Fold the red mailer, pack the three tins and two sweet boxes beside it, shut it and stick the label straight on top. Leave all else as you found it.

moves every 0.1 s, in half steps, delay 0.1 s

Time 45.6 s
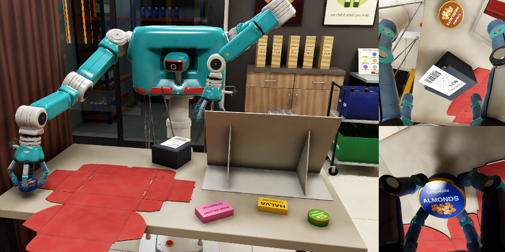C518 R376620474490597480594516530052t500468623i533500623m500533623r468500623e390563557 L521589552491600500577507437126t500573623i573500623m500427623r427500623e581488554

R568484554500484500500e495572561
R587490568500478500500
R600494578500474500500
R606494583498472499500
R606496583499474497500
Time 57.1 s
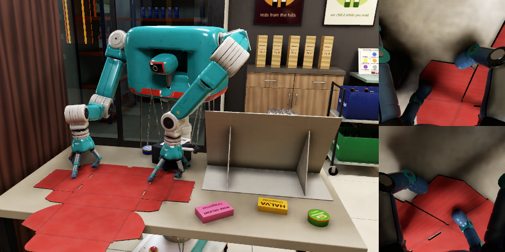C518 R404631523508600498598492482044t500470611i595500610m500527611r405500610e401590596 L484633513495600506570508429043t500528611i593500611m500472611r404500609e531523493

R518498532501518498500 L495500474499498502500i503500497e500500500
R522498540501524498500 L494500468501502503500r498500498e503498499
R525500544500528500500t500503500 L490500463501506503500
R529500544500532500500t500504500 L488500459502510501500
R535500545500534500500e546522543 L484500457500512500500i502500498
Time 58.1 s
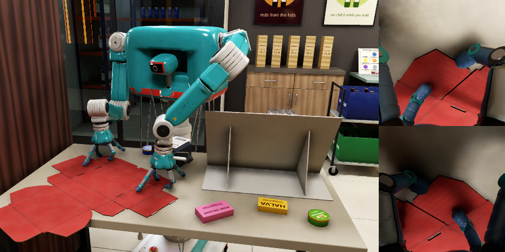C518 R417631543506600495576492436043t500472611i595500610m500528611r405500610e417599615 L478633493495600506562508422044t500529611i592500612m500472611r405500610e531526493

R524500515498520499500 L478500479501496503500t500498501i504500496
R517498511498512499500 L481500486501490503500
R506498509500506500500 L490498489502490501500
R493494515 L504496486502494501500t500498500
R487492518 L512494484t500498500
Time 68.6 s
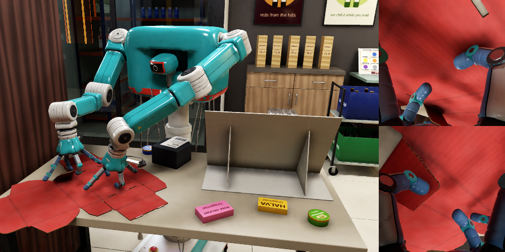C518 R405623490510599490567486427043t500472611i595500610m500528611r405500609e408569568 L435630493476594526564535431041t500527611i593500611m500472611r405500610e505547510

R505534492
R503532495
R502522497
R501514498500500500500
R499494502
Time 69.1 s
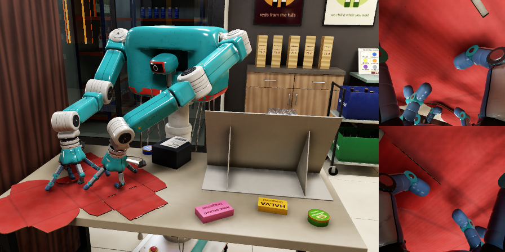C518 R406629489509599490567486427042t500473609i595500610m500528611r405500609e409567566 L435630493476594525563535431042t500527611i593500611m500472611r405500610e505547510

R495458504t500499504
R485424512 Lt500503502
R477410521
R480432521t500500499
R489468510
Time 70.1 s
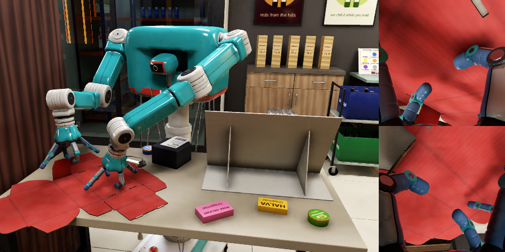C518 R403611493510599490567486427043t500472611i595500610m500528611r405500609e405571570 L435630493476594526564535431041t500527611i593500611m500472611r405500610e505547510

hold
hold
Re490500501
R499498497e476496501 Lt500503502
Re467494503
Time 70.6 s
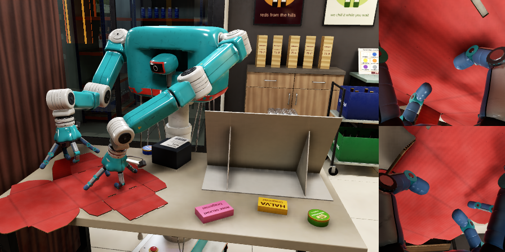C518 R403611493510599490567486427043t500472611i595500610m500528611r404500609e403571570 L435630493476594526564535431041t500527611i593500611m500472611r405500610e505547509

R498500499500500500500e466492505
Re469490504
hold
R498500499
hold
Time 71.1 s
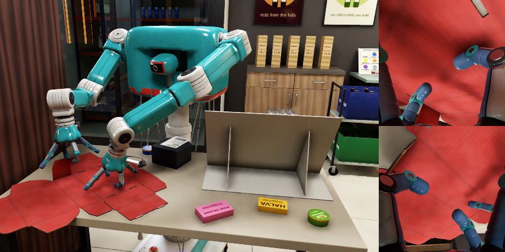C518 R403611493509599490567486427043t500472611i595500610m500528611r404500609e397569571 L435630493476594526564535431041t500527611i593500611m500472611r405500610e505547510

hold
R513504520
R531508548498500499500
R546514571497500498500
R553520585498500496500
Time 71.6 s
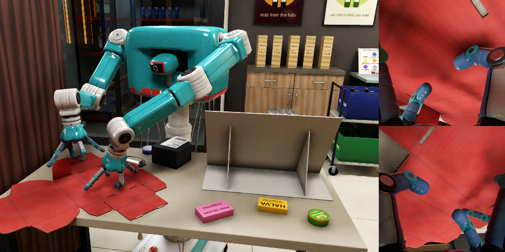C518 R409613503510599488567484428043t500472611i595500610m500528611r404500609e398578579 L435630493476594526564535431041t500527611i593500611m500472611r405500610e505547510

R560532596499500497500
R559540605
R545538610
R527534611503500502500
R510528601505500503500
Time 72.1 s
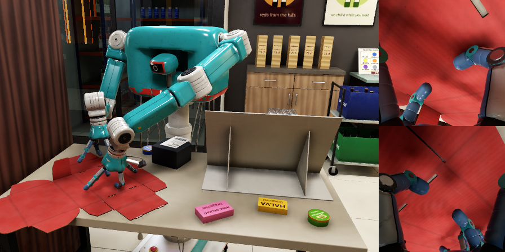C518 R422623532510599488567484427043t500472611i595500610m500528611r404500609e403595606 L435630493476594526564535431041t500527611i593500611m500472611r405500610e505547510

R496522582507500504500
R492518559507500504500
R490514539505500503500
R494508517
hold
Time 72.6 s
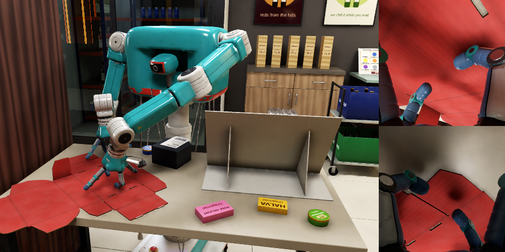C518 R420628547507599491567489427043t500472611i595500610m500528611r404500609e401598619 L435630493476594526564535431041t500527611i593500611m500472611r405500610e505547510

Lt500502502
R499498497502500501500
hold
hold
R496506500 L501518506
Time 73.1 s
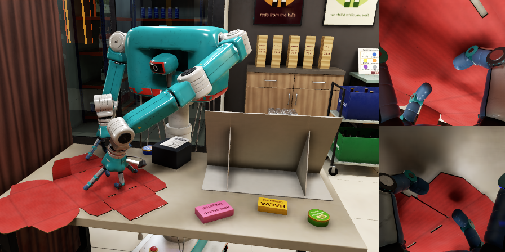C518 R420628547507599492567490427043t500472611i595500610m500528611r404500609e401598618 L435630493476594526564535431041t500527611i593500611m500472611r405500610e505547510

R491514499 L500522507
R494518499 L500522507
R499516494 Lt500504503
R503510492
R504504490
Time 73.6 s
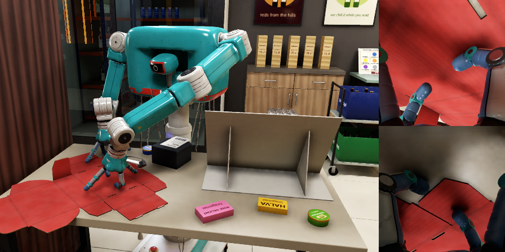C518 R420631547507599492567490427043t500472611i595500610m500528611r404500609e401598619 L435630493476594525564534431040t500525610i594500611m500472611r405500610e505547510

R506500490 Lt500505503
R506500490499498497500
R501494494493498493500
R500488496487500487500
R498486496485500486500t500503500
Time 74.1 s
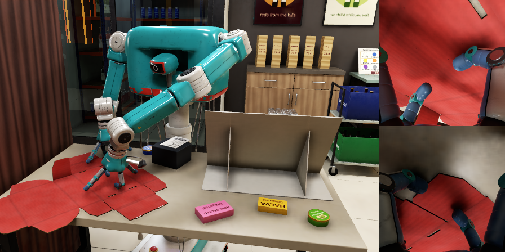C518 R421630545512599487567483428045t500469612i595500610m500528611r404500609e402598620 L435630493476594525564534431040t500526610i594500611m500472611r405500610e505547510

R499482497483500485500 L500520507
R500478496487500487500t500504499
R503474492492500490500t500505498
R506470487496500495500
R512464481t500506498
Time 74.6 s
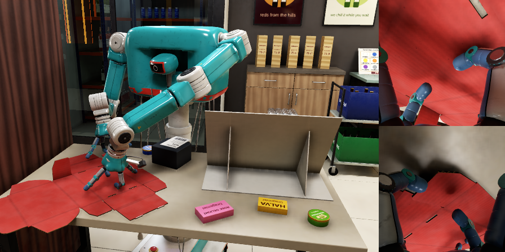C518 R422624545521595478565470430046t500469612i595500610m500528611r404500609e401598624 L435630493476594525564534431040t500526610i594500611m500472611r405500610e504547510

R519462474500500500500
R525464468503500502500t500507497
R531472461506500506500t500507498
R533482459509498508500t500506499
R520492472506498506500 L500520507507502504500
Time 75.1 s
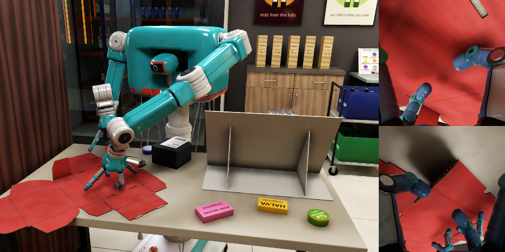C518 R428615538516597482566476429038t500476608i595500610m500528611r404500609e404596610 L435630493476594525564534431041t500526610i594500611m500472611r405500610e504547510

R506500487t500500503
Rt500498504r499500499
Rt500496504
R501504494503500499500t500495504
R514504481507500504500t500494505
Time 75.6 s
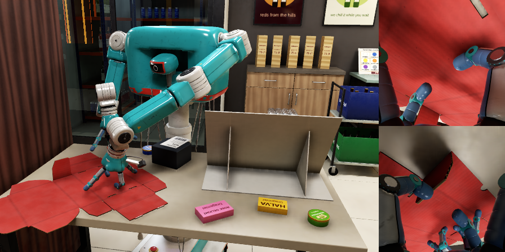C518 R429614537515597483566478429038t500477609i595500610m500528611r405500609e404596608 L435630493477594525564534431041t500526610i594500611m500472611r405500610e504547510

R528506466509500508500t500493505
R534512457508500505500t500493505
R533520459505500503500t500492505e528492466 Lt500503503
R526528466t500491506
R523532470t500493504
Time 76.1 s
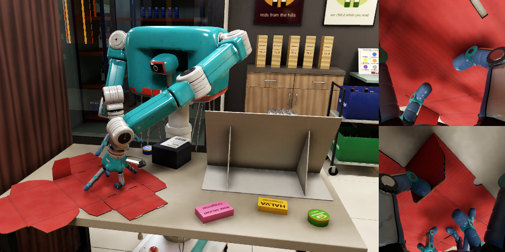C518 R438617527510599489567485428045t500469613i595500610m500528611r405500609e411593597 L435630493477594525564534431040t500526610i594500611m500472611r405500610e504547510

R520532475502500501500
R517532480t500500499
R513534482502500501500t500501499
R508536486t500503498
R503532492t500503498
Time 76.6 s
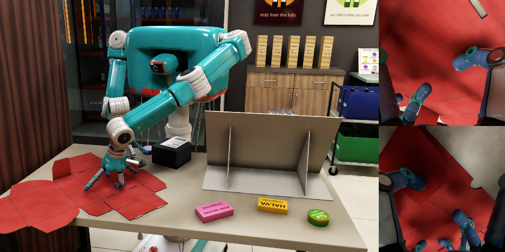C518 R442627522509599490568486428047t500468613i595500610m500528611r405500609e414592594 L435630493477594525564534431040t500526610i594500611m500472611r405500610e504547510

R499528497t500503498 Lt500504503
R499520497t500502499
R500510496t500502502 Lt500504503
R498478499
R492442505
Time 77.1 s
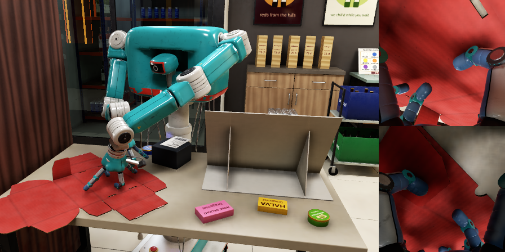C518 R442627523509599490568487428043t500471611i595500610m500528611r405500610e414592594 L435630493477594525564534431041t500526610i594500611m500472611r405500610e504547510

R482416514t500501502
R477416521t500501501
R482448514t500500499
hold
hold
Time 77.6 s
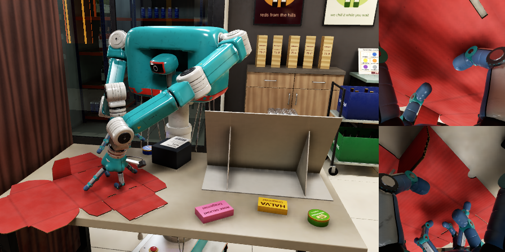C518 R439612527509599490568486428042t500472611i595500610m500528611r405500610e411591593 L435630493477594525564534431040t500526610i594500611m500472611r405500610e504547510

R499500497
hold
hold
hold
R498500496
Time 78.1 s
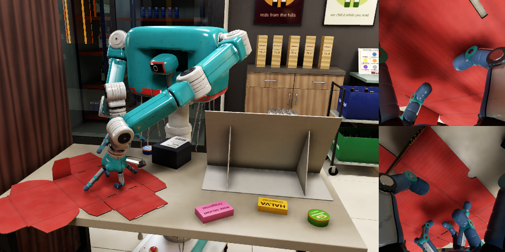C518 R439612526509599490568486428043t500472611i595500610m500528611r405500610e411591593 L435630493477594525564534431040t500526610i594500611m500472611r405500610e504547510

hold
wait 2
R500498496 L503520507 B500500499
R503500495 L506520506506502506500 B500500496
R503500495500498500500 L508520505 B500500492
R503500495 L510520504507500504500t500505503 B500500486
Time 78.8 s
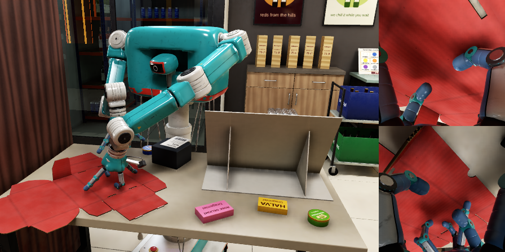C518 R439612526509599490567486427043t500472611i595500610m500528611r405500610e411591593 L435630493476594525564534431040t500525610i594500611m500472611r405500610e505547509

R505498496501498498500 L510520504 B500500482
R509498494501496498500 L512520503507500507500 B500499480
R511500490500496500500 L518520502507498507500 B500499478
R515502488500494500500 L523520500507496504500e527506486 B500498477
R516500486500492500500 L522522499508496505500t500501503e525508490 B500498477
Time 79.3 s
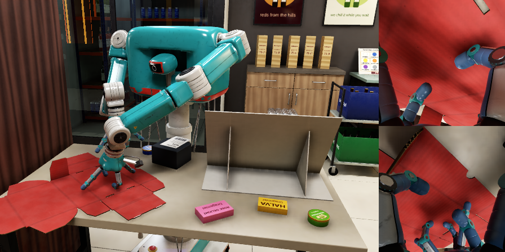C518 R437612527509599490565486426043t500472611i595500610m500528611r405500610e412590595 L433630493477594525563534430043t500529610i594500611m500472611r405500610e504546505

R514498485500492500500 L522520499507496507500t500500502 B500497479
R517500484500494500500 L527522498507496507500t500499502 B500497480
R516500486500494500500 L524522499508498505500t500498502 B500496482
R514500490500494500500 L522522499508498505500t500498502 B500496486
R512498489501494498500 L520522503507498507500t500498502i503500497 B500496490
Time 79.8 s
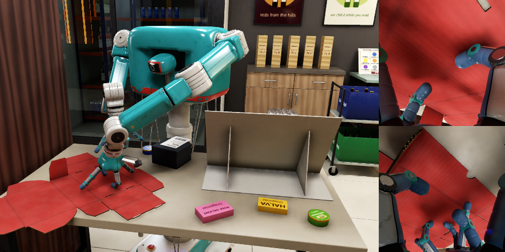C518 R437612527509599490565486425043t500472611i595500610m500528611r405500610e414588597 L432630494478594525562533429043t500529611i594500611m500472611r405500610e504542496

R511498490501494498500 L517522503507498507500 B500495493
R509498494 L516520505508498505500t500500502
R507498497498498499500 L515520510t500502502
R507498497500498500500 L515520510508500503500
R504500498500498500500 L517520511t500505503
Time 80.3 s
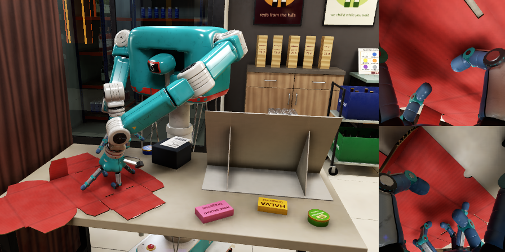C518 R438612526510599490567486427043t500472611i595500610m500528611r405500610e415587596 L433630493476594525562535430037t500523610i594500611m500472611r405500610e507542494

R503498499 Lt500506503
L514520511506498501500t500508503
Lt500509503
hold
Lt500510504
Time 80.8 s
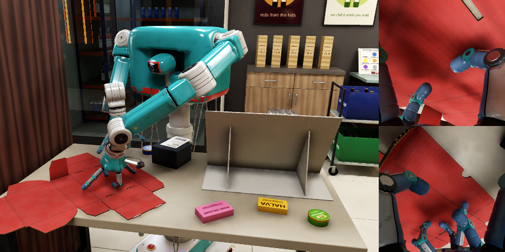C518 R439612526510599490567486427043t500472611i595500610m500528611r405500610e415587596 L434630493475594525562535430037t500523610i594500611m500472611r405500610e507542494

hold
R486494500495500497500 L501504498500500500500t500510504 B500500500
R460484503487498490500 L503516499t500510504
R430480513483498485500 L504522500t500509503
R400486520484498483500
